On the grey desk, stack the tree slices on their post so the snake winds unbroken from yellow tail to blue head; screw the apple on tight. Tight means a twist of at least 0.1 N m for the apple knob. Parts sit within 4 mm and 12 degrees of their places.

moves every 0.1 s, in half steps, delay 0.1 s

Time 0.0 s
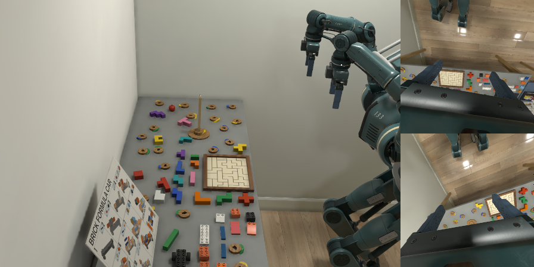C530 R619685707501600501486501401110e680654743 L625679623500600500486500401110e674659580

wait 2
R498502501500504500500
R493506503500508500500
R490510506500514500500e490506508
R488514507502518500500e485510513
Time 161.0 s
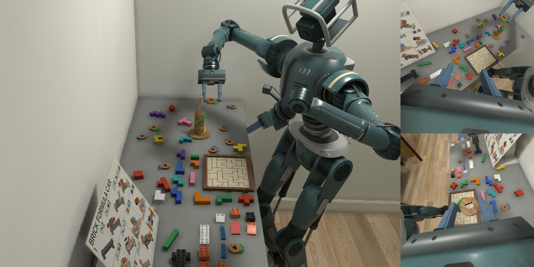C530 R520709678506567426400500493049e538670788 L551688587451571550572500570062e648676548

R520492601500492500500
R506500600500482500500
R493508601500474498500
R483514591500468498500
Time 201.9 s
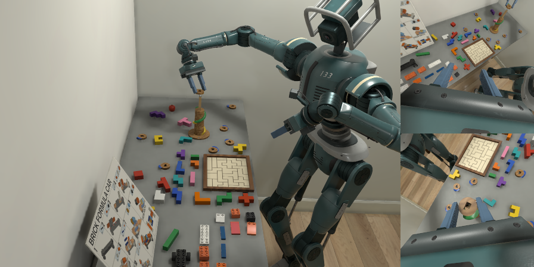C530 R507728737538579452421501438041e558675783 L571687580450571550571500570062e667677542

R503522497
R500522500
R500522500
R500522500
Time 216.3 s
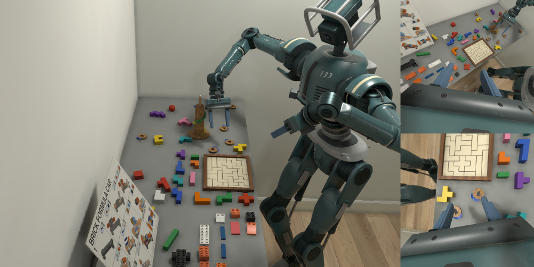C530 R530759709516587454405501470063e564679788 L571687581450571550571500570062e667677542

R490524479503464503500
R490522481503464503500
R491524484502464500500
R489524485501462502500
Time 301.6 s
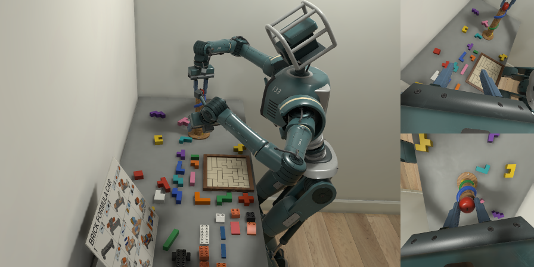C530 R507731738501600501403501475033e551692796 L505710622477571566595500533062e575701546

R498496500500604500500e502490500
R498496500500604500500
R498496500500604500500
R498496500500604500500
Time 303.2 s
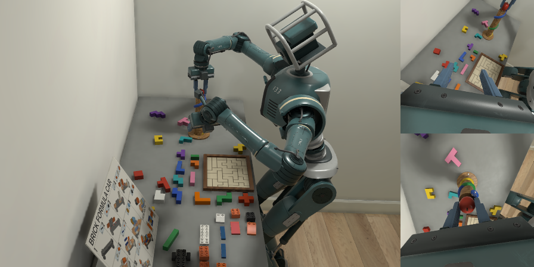C530 R507731738501600500596499527033e552687796 L505710622477571566595500533062e575700546

R498496500502576500500
R498496500500548500500
R498496500500534500500
R498496500500532500500e504480499
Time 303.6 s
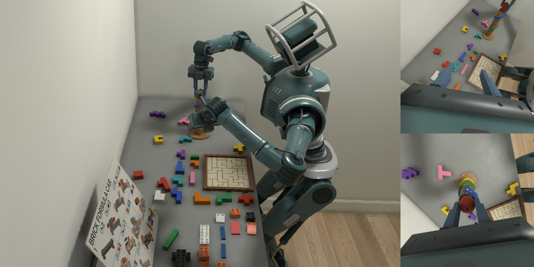C530 R507731738501600501595499470033e553685796 L505710622477571566595500533062e575701546

R498496500500526500500e511456496
R498496500500514500500
hold
hold
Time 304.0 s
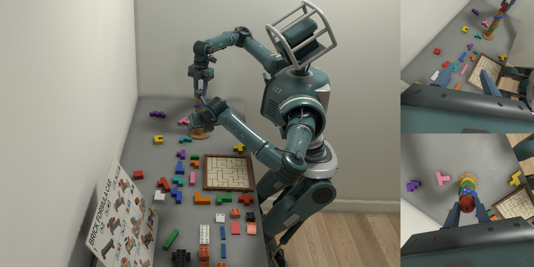C530 R507731738501600501588499453033e554680795 L505710622477571566595500533062e575700546

R498496500500498502509
hold
hold
R502502500500500498500
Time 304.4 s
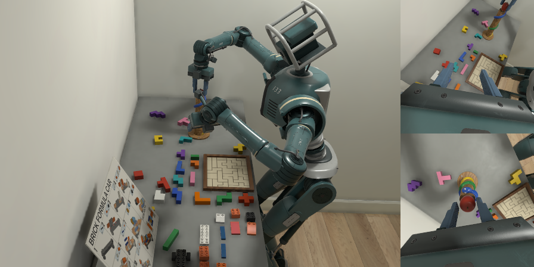C530 R506730738500600501588500453042e554680795 L505710622477571566595500533062e575700546

R502502500500498498500
R500500500500474500500
R500500500500442500500
R500500500500418500500e500502500
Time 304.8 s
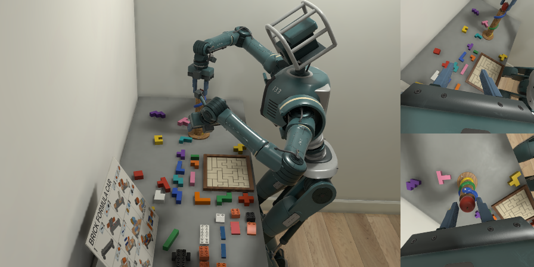C530 R506730738501600501591500460042e554680795 L505710622477571566595500533062e575700546

R500500500500402500500
R500500500500398500500
R500500500500398500500
R500500500500398500500e500504502
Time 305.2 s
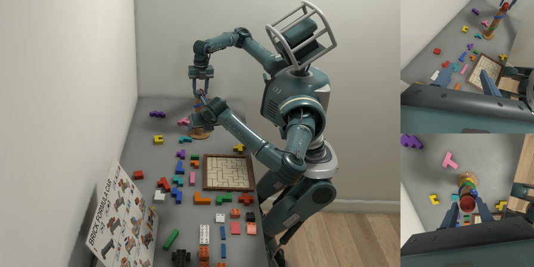C530 R506730738501600501596499528042e553681795 L505710622477571566594500533062e575701546

R500500500500398500500
R500500500500396500500
R500500502500396500500
R500500502500396500500
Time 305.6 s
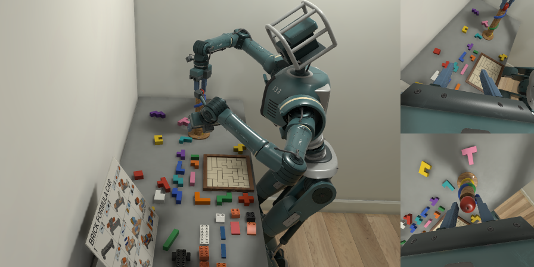C530 R506730737501600501549499587042e553683796 L505710622477571566595500533062e575700546

R500500500500396500500e500502500
R500500500500396500500
R500498498500394500500
R500500500500396500500
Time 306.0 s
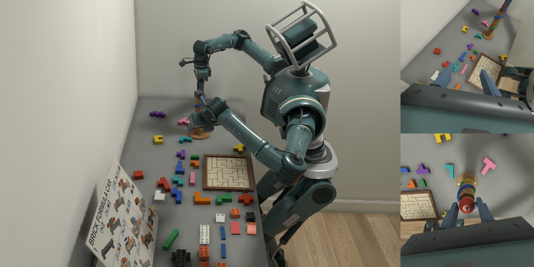C530 R506730738501600501474499596042e553684796 L505710622477571566595500533062e575701546

R500500500500398500500e500506502
R500502500500398500500
R500500500500396500500
R500500500500396500500e501504502
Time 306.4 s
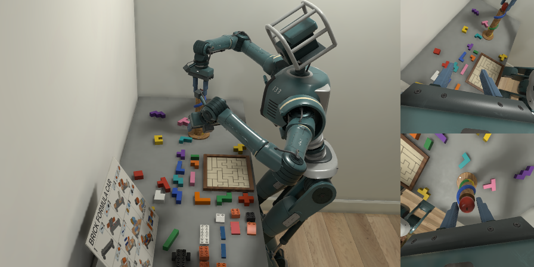C530 R506730738500600501413500550042e552686796 L505709622477571566595500533062e575700546

R500500500500396500500
R500500500500396500500
R500500500500398498500
R500500500500396498500e498502500
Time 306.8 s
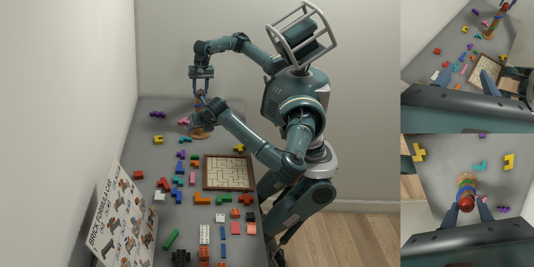C530 R506730738500600501403500474042e552688796 L505710622477571566595500533062e575700546

R500500500500396500500
R500500500500396500500
R500500500500396500500
R500500500500396500500
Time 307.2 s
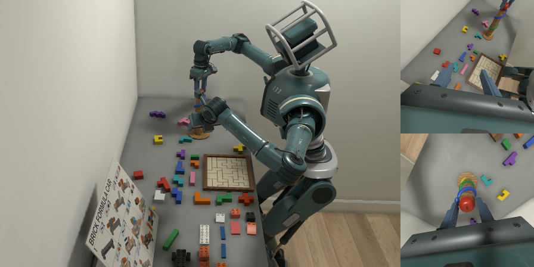C530 R507730738501600501450501413042e552689796 L505710622477571566595500533062e575700546

R500500500500396500500e500500500
R500500500500398500500
R500500500500400500500
R500500500500420500500
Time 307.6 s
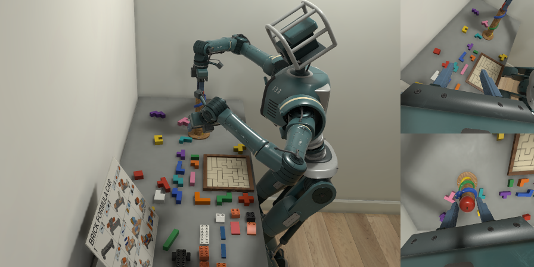C530 R506730738500600501526501403042e551690796 L505710622477571566595500533062e575700546

R500500500500448500500
R500500500500466500500
R500500500500470500500
R500500500500470500500e491532496
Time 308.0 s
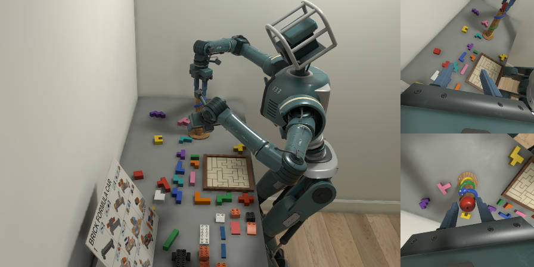C530 R507730738500600500566500425042e551691796 L505710622477571566595500533062e575700546

R500500500500480500500e489542495
hold
hold
R502500500500500500488
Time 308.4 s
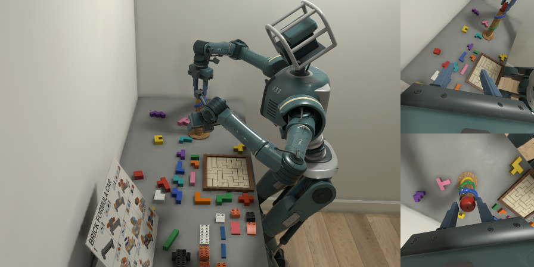C530 R506730738500600500576500435042e550697795 L505709622477571566595500533062e575700546

R500502500
hold
hold
hold
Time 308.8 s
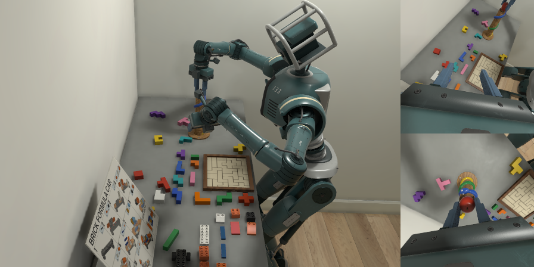C530 R507730738500600500576500435033e550697795 L505710622477571566595500533062e575700546

hold
R500502500502532500500
R498502500500566500500
R498502500500588500500
R498502500500600500500
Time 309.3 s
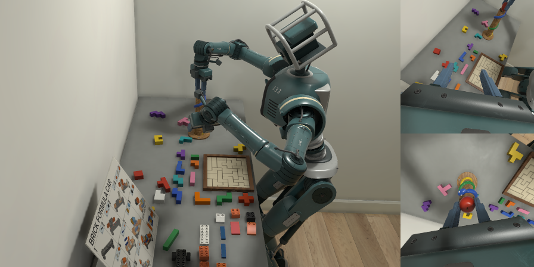C530 R507730738500600500552500415033e550696795 L505710622477571566595500533062e575700546

R500502500500604500500
R500502500500604500500
R498502500500604500500e502490500
R498502500500604500500
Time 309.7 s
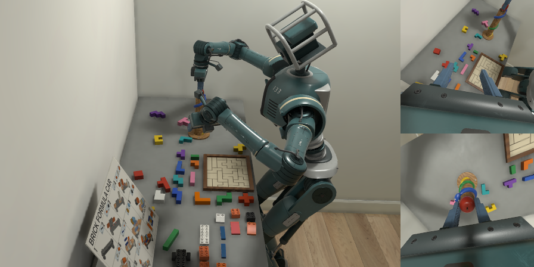C530 R507730738501600501477501403033e550696795 L505710622477571566595500533062e575700546

R498502500500604500500
R498502500500606500500
R498502500500606500500
R498502500500602500500
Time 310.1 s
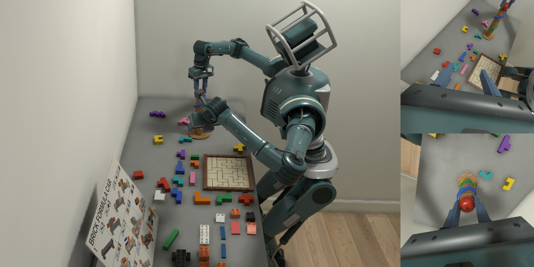C530 R507730738501600501415501447033e550695795 L505709622477571566595500533062e575701546

R498502500500604500500e503492503
R498502500500604500500
R498502500500602500500
R498502500500604500500
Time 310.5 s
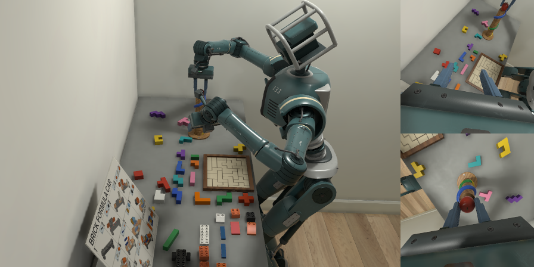C530 R507730738501600501402501522033e550694795 L505709622477571566595501533062e575700546

R498502500500606500500
R498502500500604500500e502492500
R498502500500604500500
R498502500500602500500
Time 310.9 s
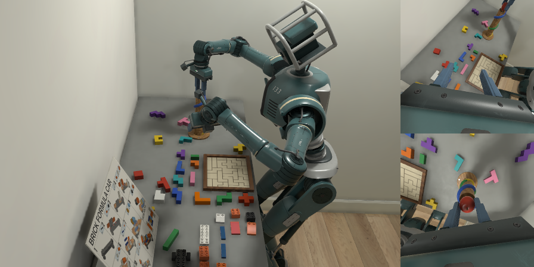C530 R507730738501600501447500585033e550693796 L505710622477571566595500533062e575700546

R498500500500602500500
R498500500500602500500
R498500500500606500500e505490503
R498500500500604500500
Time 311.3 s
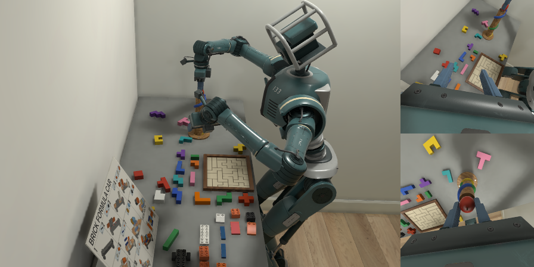C530 R507731738501600500521499598033e551692796 L505710622477571566595500533062e575700546

R498500500502604500500
R498500500502604500500
R498500500500604500500
R498500500500602500500
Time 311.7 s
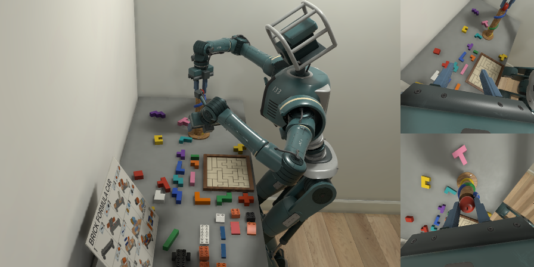C530 R507731738501600501584499554033e551690796 L505709622477571566595500533062e575701546

R498500500500604500500
R498500500500598500500e500488498
R498500500500572500500
R498500500500544500500
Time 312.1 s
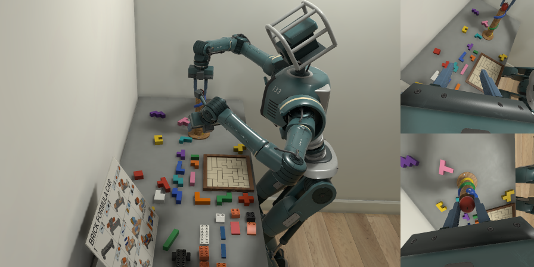C530 R507731738501600500599499484033e552689796 L505709622477571566595500533062e575700546

R498500500500530500500
R498500500500526500500
R498500500500524500500e506476499
R498500500500522500500e515450499
